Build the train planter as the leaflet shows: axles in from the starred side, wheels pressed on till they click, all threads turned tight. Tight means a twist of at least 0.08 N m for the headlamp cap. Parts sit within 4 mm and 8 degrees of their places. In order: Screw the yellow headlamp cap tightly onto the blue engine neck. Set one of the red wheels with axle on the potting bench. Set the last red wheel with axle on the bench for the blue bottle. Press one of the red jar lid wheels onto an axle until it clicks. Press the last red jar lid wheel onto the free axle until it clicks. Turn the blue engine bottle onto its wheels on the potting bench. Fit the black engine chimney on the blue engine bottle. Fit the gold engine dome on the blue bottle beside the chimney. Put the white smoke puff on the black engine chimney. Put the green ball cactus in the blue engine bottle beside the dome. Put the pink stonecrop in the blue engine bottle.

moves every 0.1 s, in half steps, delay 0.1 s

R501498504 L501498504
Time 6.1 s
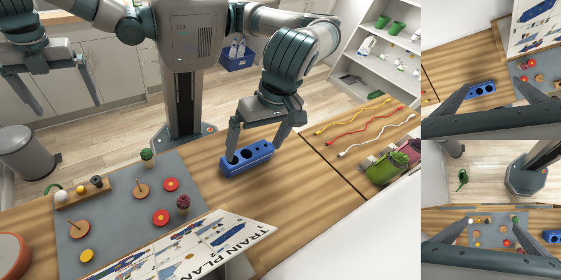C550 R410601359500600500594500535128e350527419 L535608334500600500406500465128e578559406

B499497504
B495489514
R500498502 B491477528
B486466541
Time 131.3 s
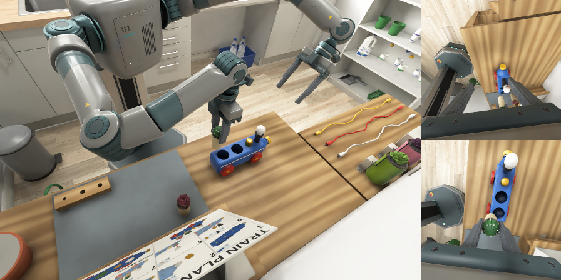C550 R518639372499600501549501413044e447597335 L584627422452583472549500413099e556550499

R573512509
R545516504499498496500
R520516500
R508512501
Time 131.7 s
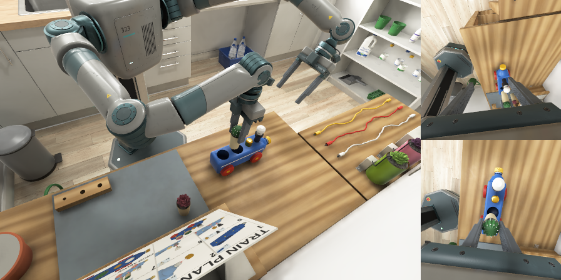C550 R533640375499600500549501413044e457595343 L584627422451583472549500413099e556550499

R502506500
hold
hold
hold
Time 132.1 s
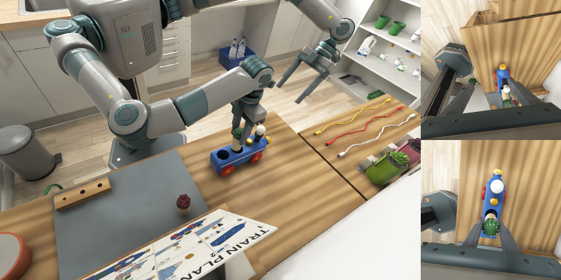C550 R534642375500600500549500413044e458596344 L584627422451583472549500413099e556550499

R502510502e505490503
R509522505e507484505
R509536505e507480503
R505544503500500500500e504486501
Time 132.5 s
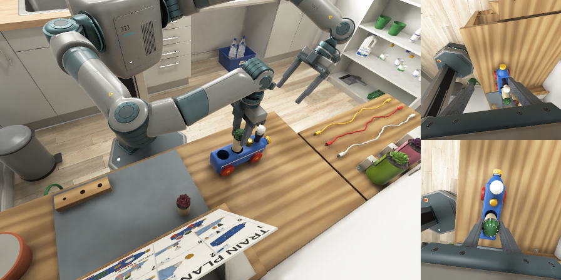C550 R535644375500600500549500413044e458595344 L584627422451583472549500413099e556550499

R500548500
R498544500
R496540501
R498530500
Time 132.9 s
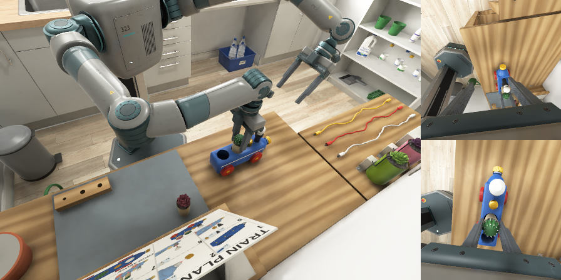C550 R536653375500600500549500413044e457594343 L584627422451583472549500413099e556550499

R498520500
R498512500
hold
hold
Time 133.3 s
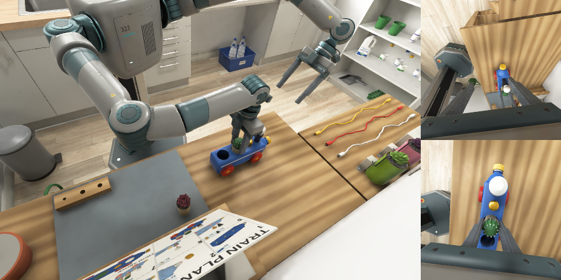C550 R536656375500600500549500413044e457597343 L584627422451583472549500413099e556550499

R496500501500500500528
hold
R498500500
hold
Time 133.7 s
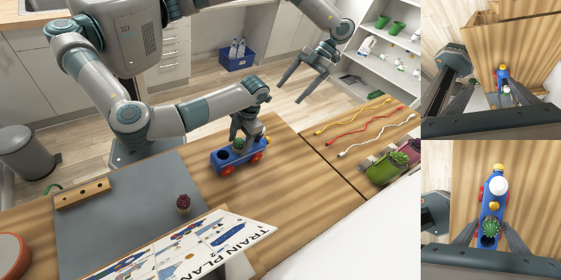C550 R536657375500600500549500413072e457597343 L584627422451583472549500413099e556550499

R498494500
R498478500
R498458500
R498438500
R493426497500502500500
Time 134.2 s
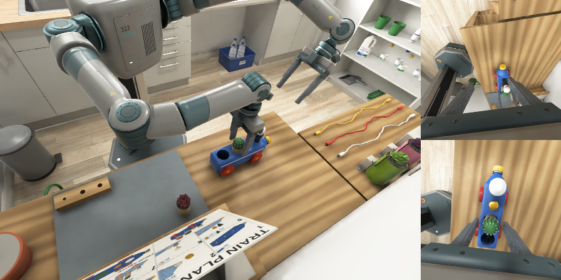C550 R536653375500600500549500413072e457596343 L584627422451583472549500413099e556550499

R483424485500512500500
R468430467500522500500
R447450440500534500500
R428470417500540500500
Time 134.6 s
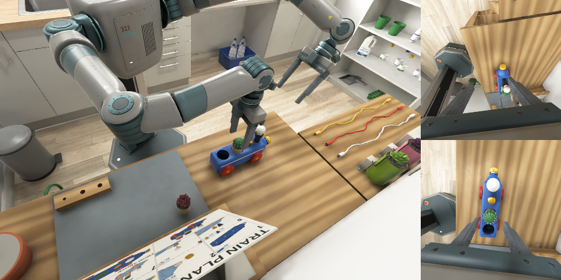C550 R533641372500600500542500409072e456589342 L584627423451583472549500413099e556550499

R416490401500540500500
R411500396500540502500
R411508396500538502500
R411514398500538502500
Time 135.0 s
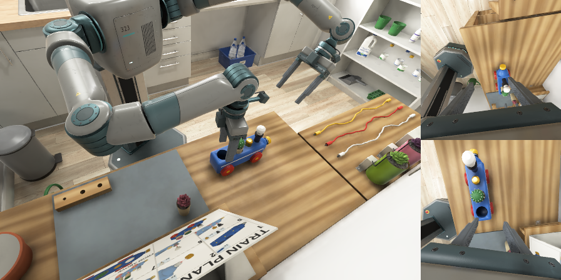C550 R520639355500600500520500402072e442588332 L584627422451583472549500413099e556550499

R411516400500536500500
R411518400500536500500
R413518400500536500500
R416520401500536502500
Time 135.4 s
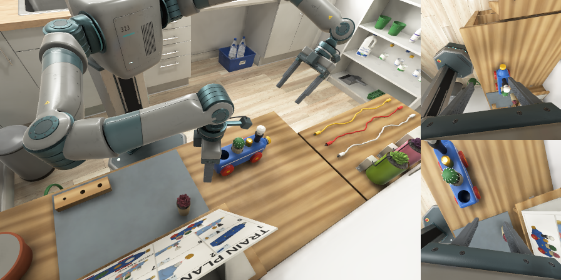C550 R505642338500600500498500400072e424590323 L584627422451583472549500413099e556550499

R424520412500532502500
R434518424498530502500
R452516446498522500500
R467512465498516500500
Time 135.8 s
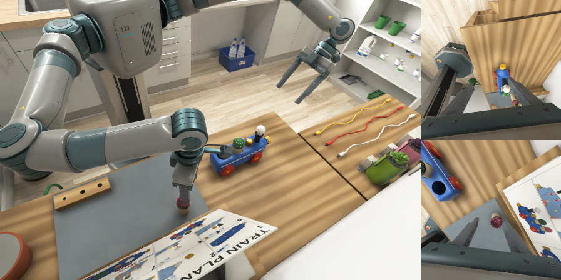C550 R492646323500600500479500402072e410592319 L584627422451583472549500413099e556550499

R480510481
R490506492500506500500
hold
R498500500
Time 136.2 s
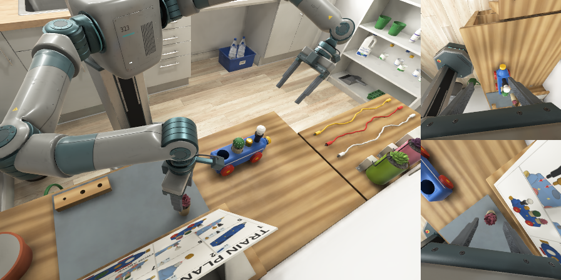C550 R489648319500600500473500404072e405593318 L584627422451583472549500413099e556550499

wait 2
R498506502
R498520502
R498536502
R498546502
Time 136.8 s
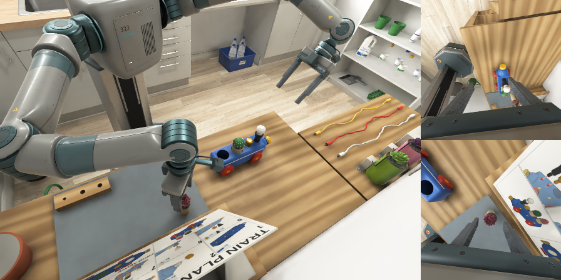C550 R489649319500600500473500404072e405594318 L584627422451583472549500413099e556550499

R498552502
R498554502
R498548502
R498538502
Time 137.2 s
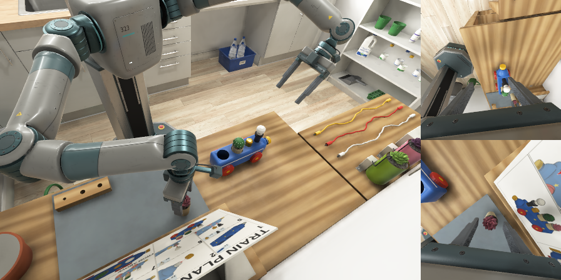C550 R489658319500600500473500404072e404598318 L584627422452583472549500413099e556550499

R500524502
R498516502
hold
hold
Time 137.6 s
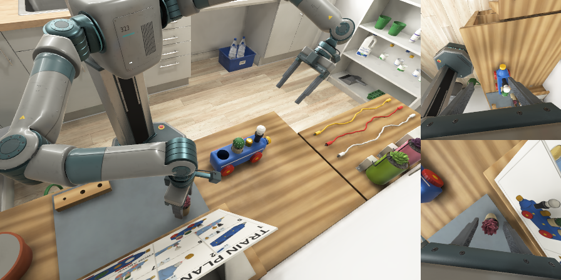C550 R489663319500600500473500404072e404601318 L584627422452583472549500413099e556550499

hold
hold
R500498502500500500473
hold
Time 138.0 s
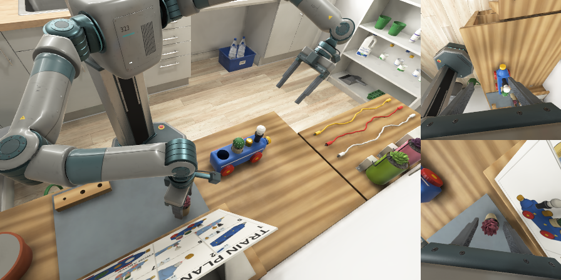C550 R489664319500600500473500404070e404601318 L584627422452583472549500413099e556550499

hold
hold
R498488502498498500500
R499470504498494500494
R506444511500484500500
